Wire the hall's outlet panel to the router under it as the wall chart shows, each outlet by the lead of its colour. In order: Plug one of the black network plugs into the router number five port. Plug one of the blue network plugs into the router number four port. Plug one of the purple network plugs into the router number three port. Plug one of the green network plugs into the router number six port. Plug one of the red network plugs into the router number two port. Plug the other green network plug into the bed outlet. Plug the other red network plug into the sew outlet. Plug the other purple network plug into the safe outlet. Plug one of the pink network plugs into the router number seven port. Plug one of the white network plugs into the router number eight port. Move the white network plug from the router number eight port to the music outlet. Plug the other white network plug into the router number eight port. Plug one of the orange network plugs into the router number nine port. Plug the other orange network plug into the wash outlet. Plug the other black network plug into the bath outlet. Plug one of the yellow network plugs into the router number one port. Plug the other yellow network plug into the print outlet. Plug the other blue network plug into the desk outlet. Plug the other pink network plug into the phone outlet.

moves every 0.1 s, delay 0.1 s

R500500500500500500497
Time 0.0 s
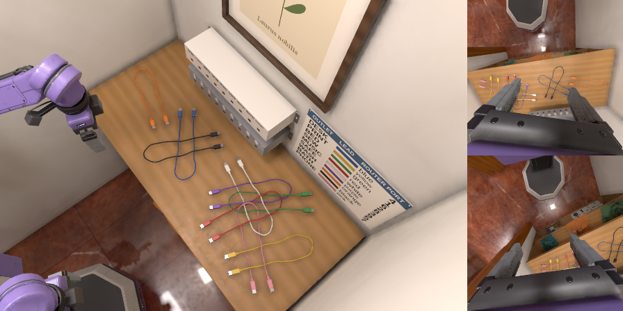C566 R413707251500600500467500594094e412673170 L414689351500600500467500594094e338670343

R503502502501501499500
R507504504501501496490
R514509509503503492500
R522513514504505487491
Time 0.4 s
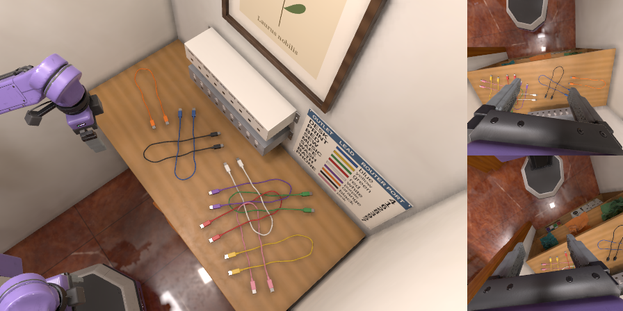C566 R414708252503600501468500595083e412673170 L414689351500600500467500594094e338670343

R528517519505506484500
R532519521506507481491
R533520522506507480500
R534519522505507479491
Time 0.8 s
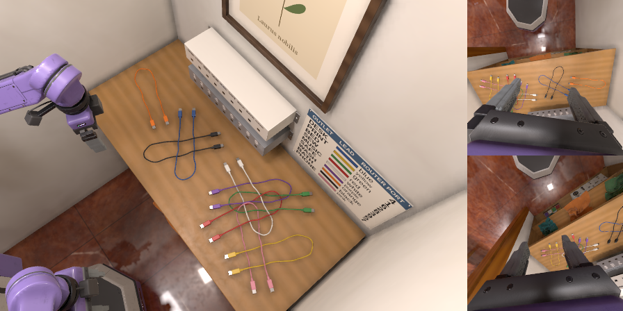C566 R424714259522597506475500597065e413674172 L414689351500600500467500594094e339670343

R534519522505507479500
R534518522505507479491
R534519521504507479500
R534518521503508479490
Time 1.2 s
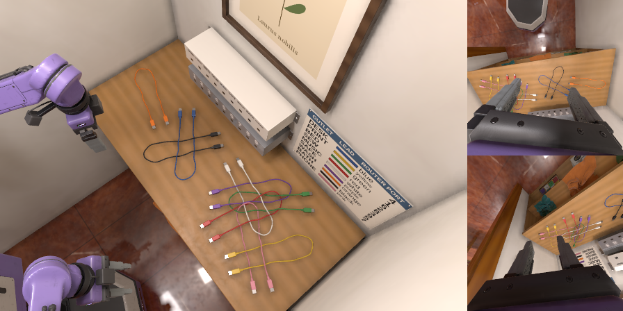C566 R436721266546588507484500599047e414674178 L414689351500600500467500594094e339670343

R534518521503508479500
R534517521503507478492
R533517520502507479500
R531516519502506479500
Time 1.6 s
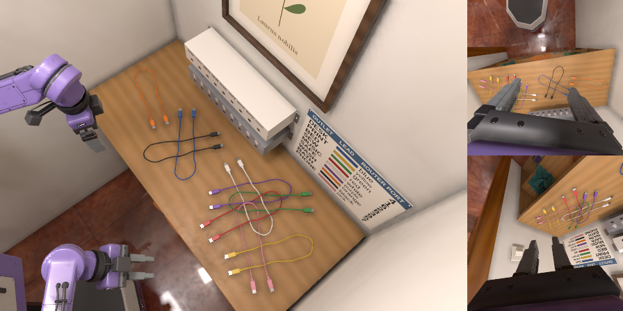C566 R449728273567574504494500600029e414674187 L414689351500600500467500594094e339670343

R525513516501505483500
R518509511501504487500
R511505507501503492500
R506503503500501495497
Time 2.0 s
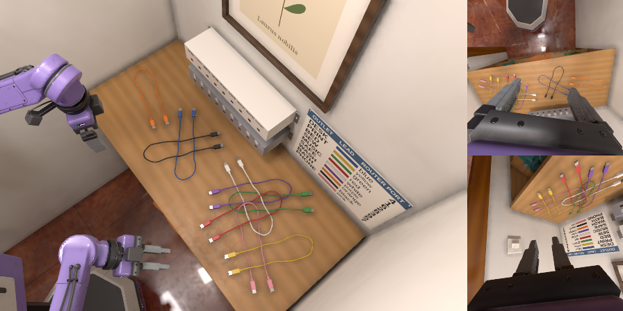C566 R457732278580560499501500600029e413675197 L414689351500600500467500594094e339670343

R503501501500500498500
hold
hold
hold
hold
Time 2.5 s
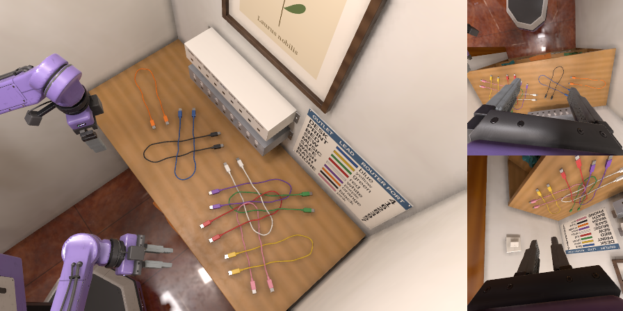C566 R458732279582557499501500600026e413676199 L414689351500600500467500594094e339670343

B501500500
B507500502
B517500506
B529500510
B540500513
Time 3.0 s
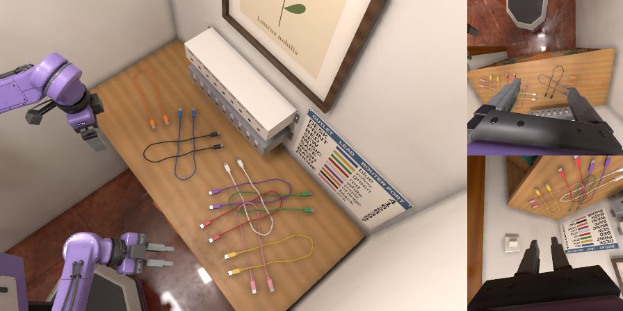C566 R460732281582557500500500600026e416676201 L415688352501600500466500594094e341670345

R504503502 B549501516
B557501519
B563501520
R500500501 B566501521
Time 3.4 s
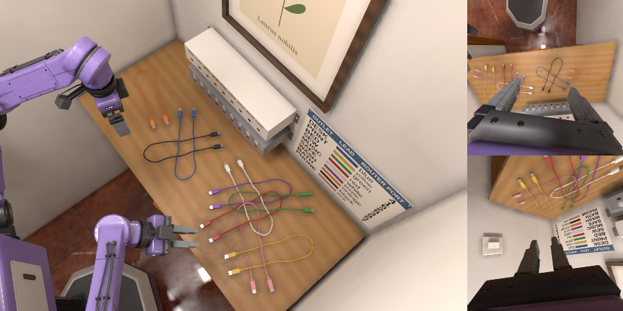C566 R477732294582557504496500600026e436676212 L429689363500600500462500593094e354670352

B567501522
L500500501 B567501522
B564501521
B559501520
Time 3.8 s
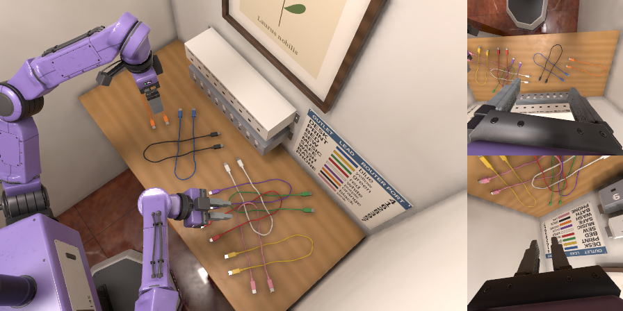C566 R500733314581557508490500599026e464676230 L448689380500600500456500590094e374670364

B551501517
R498499498 L498499498 B543501514
B532501509
B521500505
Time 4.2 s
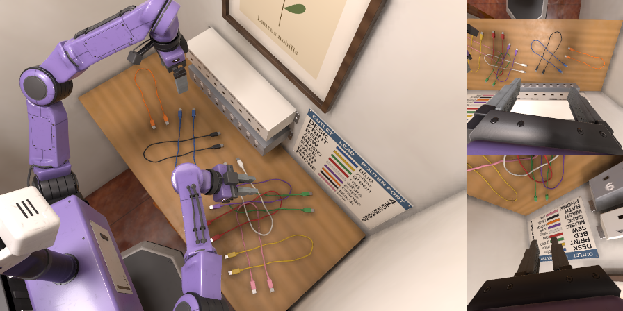C566 R517733331581558513484500599026e485676245 L461689395500600500452500588094e387670374

B509500503
B502500510
B499500526
R497498500 L497499500 B500500543
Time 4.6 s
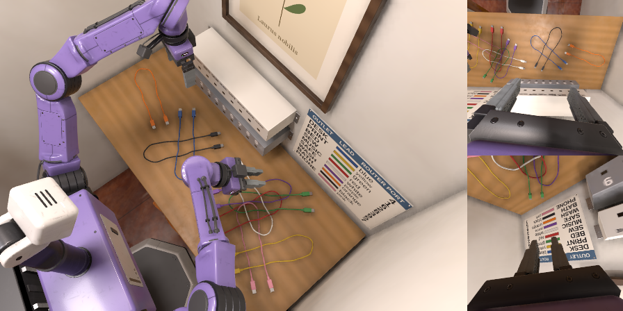C566 R521733336580558514482500598026e490676249 L464689398500600500450500587094e390670377

R498500503 L498501503 B500500550
B500500545
R500500501 B500500529
L501498497
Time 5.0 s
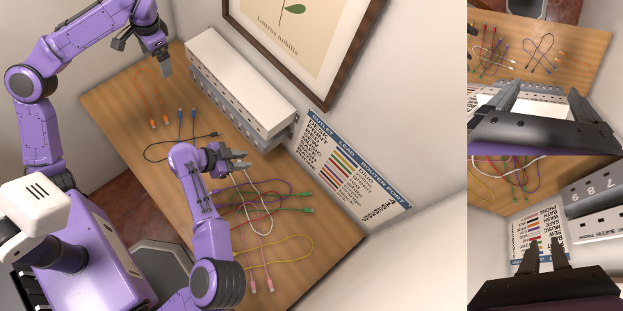C566 R510733352578557525470500595026e492676262 L445689406500600500439501579094e376670375

R503499496 L503498496
hold
hold
hold
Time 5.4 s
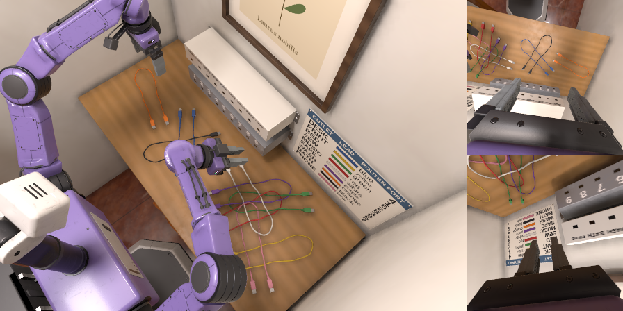C566 R508732353578557526468500595026e492676263 L443688406500600500438500578094e374670375

hold
hold
hold
hold
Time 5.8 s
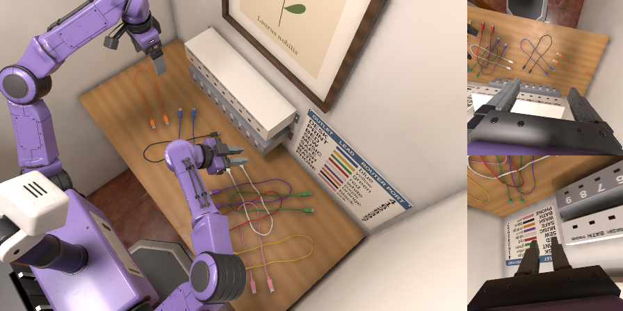C566 R508732353578557526468500595026e492676263 L443689407500600500438500578094e374670375

hold
hold
hold
R501499502501499500500
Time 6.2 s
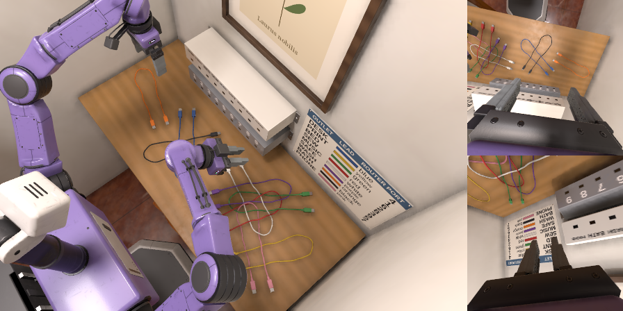C566 R508732353578557526468500595026e492676263 L443689407500600500438500578094e374670375

R503498505504498499500
R505497511507496498500e500499498
R506496515510494497500e499497497
R506494520512492497500e499497496
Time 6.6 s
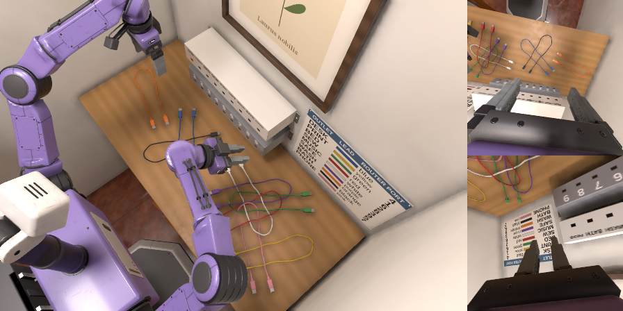C566 R509732355578555530466497594026e492676263 L443689406500600500438500578094e374670375

R505493524515489498500e501497494
R504493527517486499500e502497493
R501495528517483501500e503497492
R495497528517481503500e503497491
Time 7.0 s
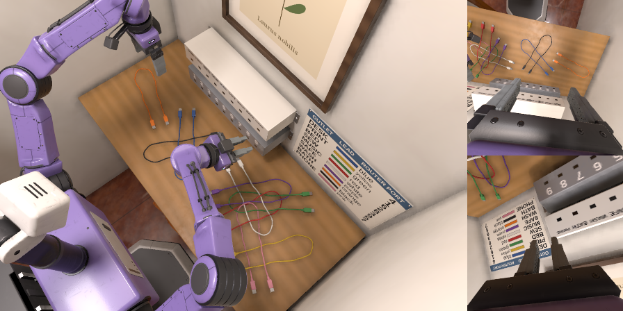C566 R511730363575546548455483588026e492675261 L443689407500600500438500578094e374670375

R489500527516478505500e503497490
R484502525515476508500e502496490
R480502523512474510500e501495490
R477502521509472511500e500495491
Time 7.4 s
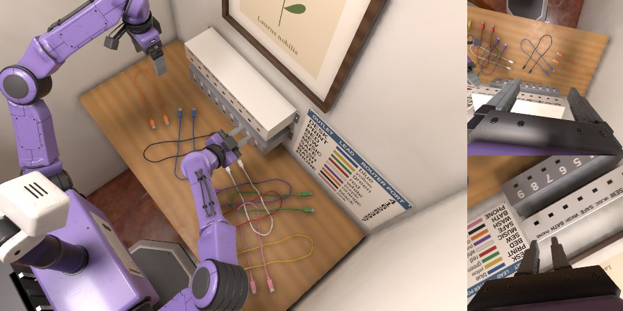C566 R509729373558537573437464569026e493674258 L443689407500600500438500578094e374670375

R475506515505472512500e499495492
R475514506498473514500e499495493
R477522495491475515500e498495493
R482531483484478514500e498495493
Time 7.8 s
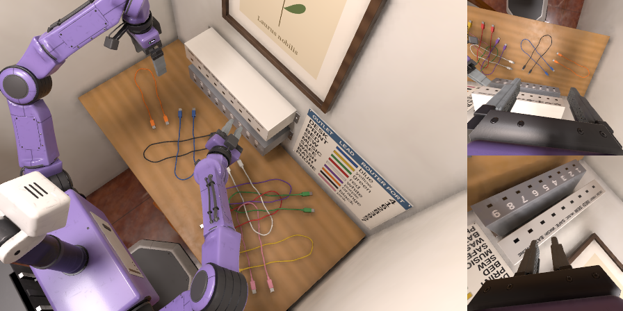C566 R501731379525537589425450542026e492672256 L443689407500600500438500578094e374670375

R490538470478482513500e498495493
R499542459472487511500e498495493
R508543450468492509500e497495494
R517542443465497506500e497495495
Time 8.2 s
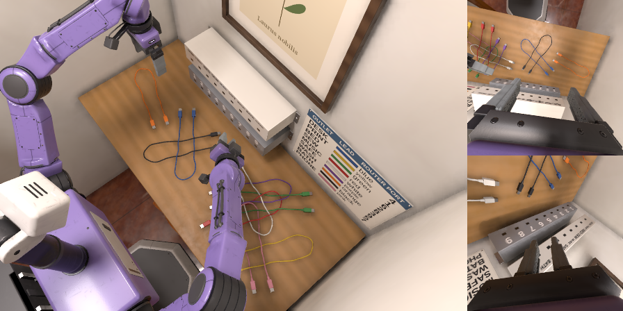C566 R496743371497559581424446536026e491670253 L443689407500600500438500578094e374670375

R525538439465502503500e496496495
R531533437465505500500e497496496
R534526437467508497500e496496497
R535518440470509495500e497496497
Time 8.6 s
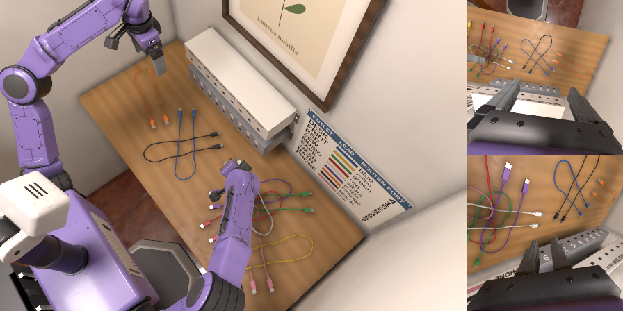C566 R503757350492586551427460556026e491669251 L443689407500600500438500578094e374670375

R534512444473510494500e497497497
R531507451477509493500e497498498
R527503460481508493500e497498499
R520501470486507494500e498498500
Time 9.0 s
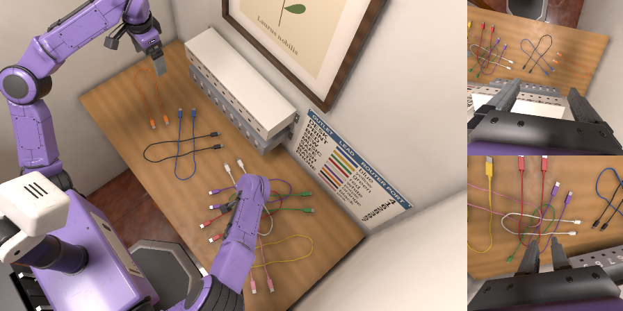C566 R514763330502598521433486573026e490667249 L443689407500600500438500578094e374670375

R514500480491505496500
R507500489
R503500495498501499500
hold
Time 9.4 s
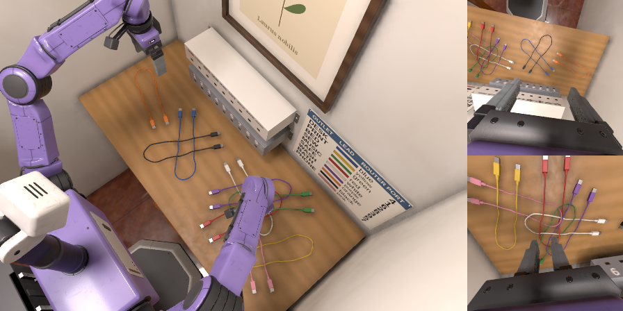C566 R520763321508599508437499578026e489667249 L443689407500600500438500578094e374670375

hold
hold
L501501499501502499500
L503503498502505497500
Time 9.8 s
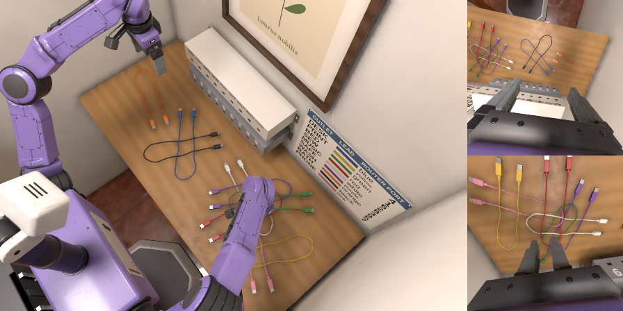C566 R520763321508599507438500578026e489667249 L443689407500600500438500578094e374670375

L507507496505509494500
L510509495506512491500
L512511493507515488500
L513511492507516487500
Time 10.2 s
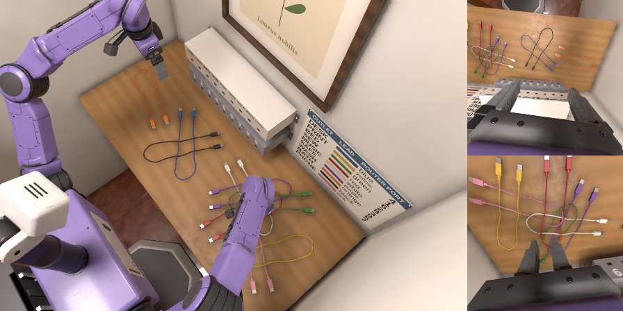C566 R520763321508599507438500578026e489667249 L445691405508600505447500585094e370672377

L513512491507517486500
L513511491506517486500
L513511491505517486500
L514511490504517486500
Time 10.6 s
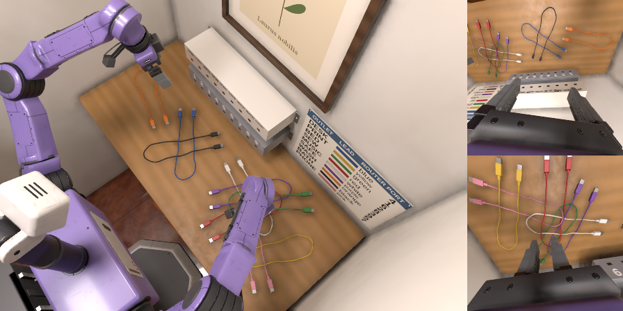C566 R520763321508599507438500578026e489667249 L450695402526596510466500594094e363680383

L514512490504517485500
L514511489503517485500
L513511489502516485500
L513510489501516485500
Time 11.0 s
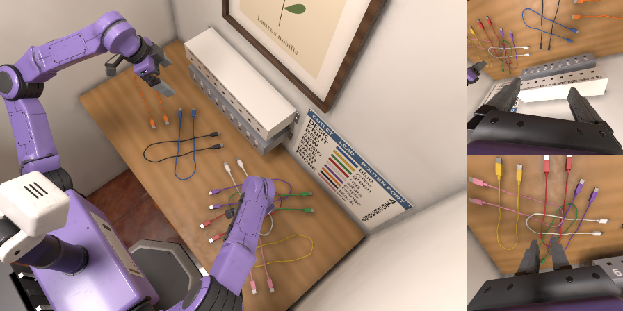C566 R520763321508599507438500578026e489667249 L455699398545589507486500599094e357688388

L512510489500516485500
L511509489500515486500
L509507491500512489500
L506505493500509492500
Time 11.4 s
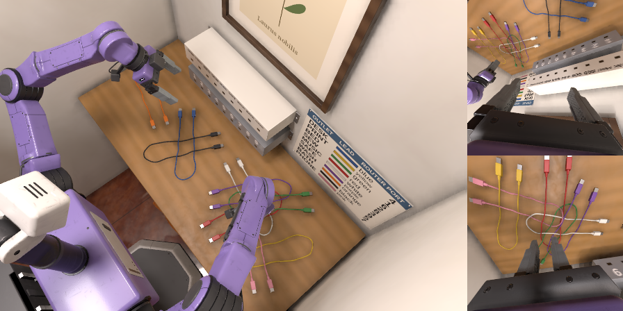C566 R520763321508599507438500578026e489667249 L459703395560580497505500600094e352696390

R500500500
L502501498499502498500
hold
hold
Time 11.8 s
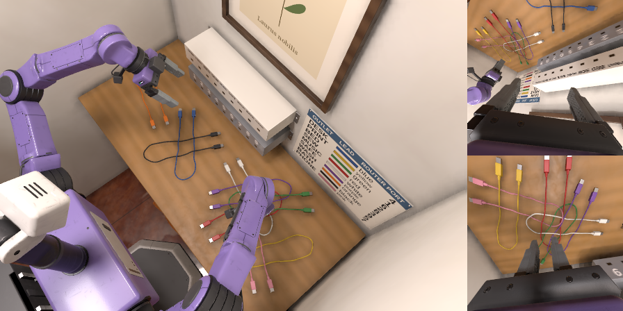C566 R520763321508599507438500578026e489667249 L461704393564577493511500599094e351699391

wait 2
L502502500502501500500
L506506502506502500500
L514513504511504501500
L522519506518506501500
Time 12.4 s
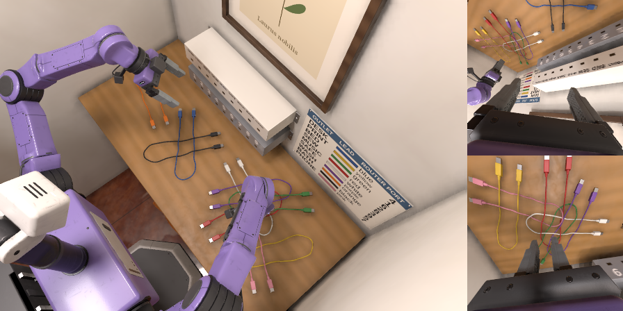C566 R520763321508599507438500578026e489667249 L461704394564577494512498599094e351699391

L531526505525510502500e519496504
L538531503532514502500e525496505
L546536498537520502500e531496505
L553537490542526500500e534498505
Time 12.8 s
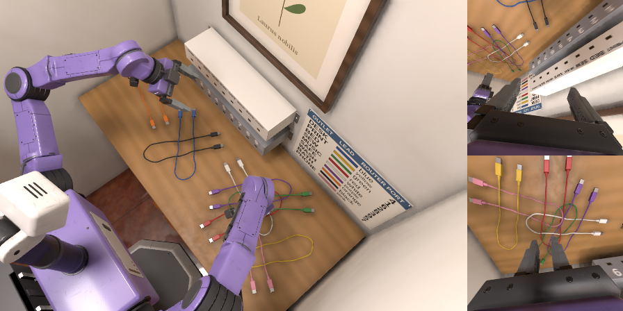C566 R520763321508599507438500578026e489667249 L471713395563577509523472593094e357697392

L553513488547531494500e527496502
L548474489551534485500e513494499
L540439490555536479500e501491496
L532419487562538477500e494491495
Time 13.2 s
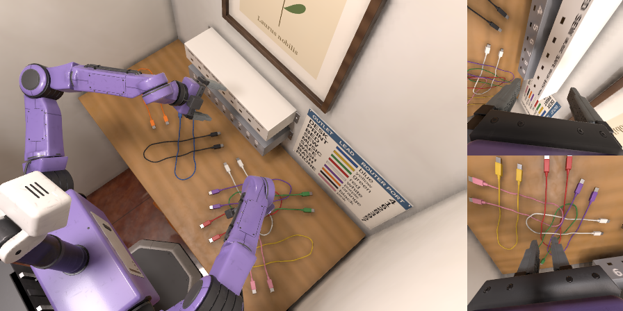C566 R520763321508599507438500578026e489667249 L489718393573564525545428552094e367696393

L524412480570537477500e491491495
L516416477581535479500e489493495
L507430476592532482500e487495496
L499449474601528484500e486498497
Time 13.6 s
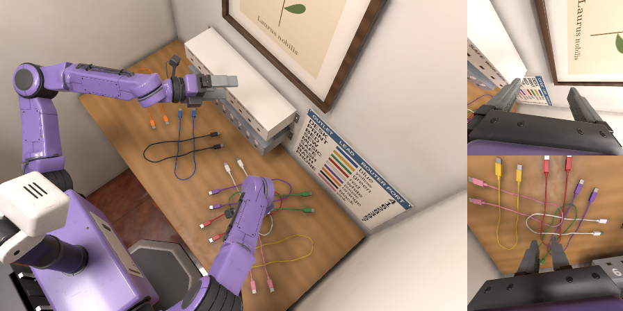C566 R520763321508599507438500578026e489667249 L499689387596519520526411463094e365692391

L492469468606526486500e486500498
L486491463607525488500
L482513462607524489500
L478534467605525490500
